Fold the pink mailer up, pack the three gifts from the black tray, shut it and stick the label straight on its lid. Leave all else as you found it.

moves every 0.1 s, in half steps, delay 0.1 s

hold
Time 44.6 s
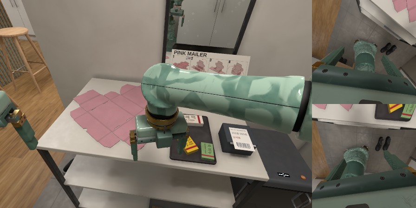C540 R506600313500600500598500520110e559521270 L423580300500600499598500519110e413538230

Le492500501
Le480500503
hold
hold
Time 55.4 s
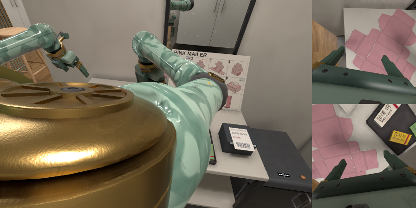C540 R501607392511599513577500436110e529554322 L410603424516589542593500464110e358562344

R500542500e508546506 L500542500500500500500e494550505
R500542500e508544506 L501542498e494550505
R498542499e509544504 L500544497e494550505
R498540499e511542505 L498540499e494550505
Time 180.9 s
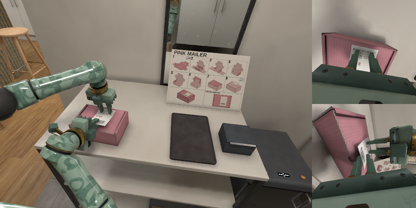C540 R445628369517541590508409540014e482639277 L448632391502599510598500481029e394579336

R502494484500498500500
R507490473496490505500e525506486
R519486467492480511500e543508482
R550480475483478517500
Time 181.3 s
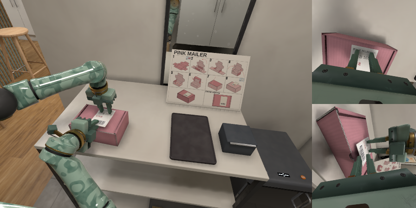C540 R446627366514542590508409541014e484640275 L448632391502599510598500481029e394579336

R584476487476478520500 L501506498
R611472494472478522500 L500496493
R624472493470478520500e553490519 L499484484
R609474493475482517500e551484525 L493482465
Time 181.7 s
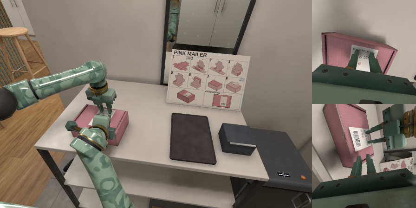C540 R462623363493556582512418557014e494641273 L448632391502599510598500481030e394579336

R580480496483488513540e541484522 L489490447
R543490499491494506540e522490514 L489504457
R516496499496498502540 L495514479
R503500500500500500516 L499518492
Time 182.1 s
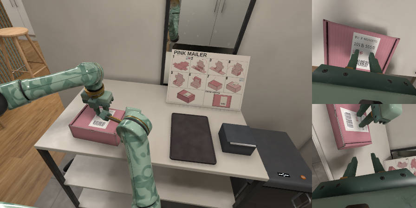C540 R479619362479565573513428568054e503638277 L446630383502599511598500481030e385581338

R500500500500502500500 L497516493
L497498493
L495486486
L493482465
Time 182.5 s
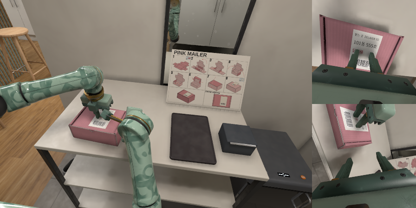C540 R480619362479565573513428568070e503638277 L446632381502599510598500481030e384582338

L490490446
L489504457
L494514478
L500518490
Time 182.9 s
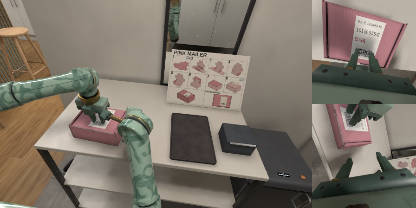C540 R479619362479565573513428568070e503638277 L444630373502599511598500481030e377582339

L501516496
L500510497
hold
hold
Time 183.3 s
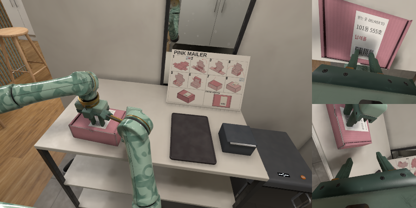C540 R479619362479565573513428568070e503638277 L444633372502599511598500481030e377584339

hold
L493482500
L486456502500500500540
L470442510500500497500
L451446516497500493500
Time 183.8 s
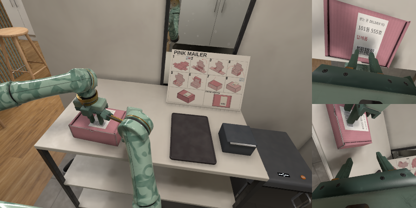C540 R480619362479565573513428568070e503638277 L443629373502599510598500481034e376581340

L428450524495502489500
L412454530493502485500
L403458531492502484500
L406464531492502484500
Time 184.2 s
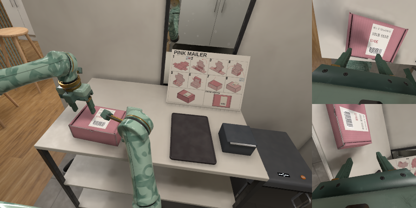C540 R480619362479565573514428568070e503638277 L429618377510599508598492480070e361577340

L421470527493500485500
L439478520495500489500
L467488511496500495500
L489496505498500499500
